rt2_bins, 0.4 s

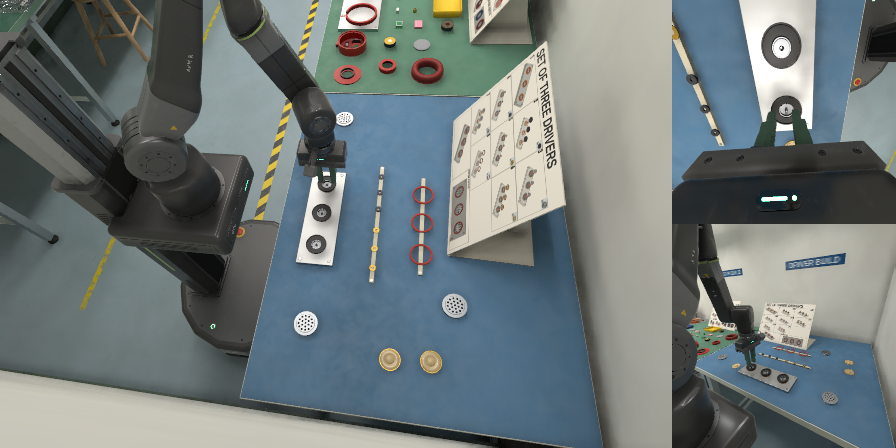R 381 95 53, 0 0 -100, -100 0 0, 22. Base. Camera 551 -449 840, -14 46 -88, 99 13 -9

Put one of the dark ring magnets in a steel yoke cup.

0 191 124 134 128 128 128 204 128 128 128
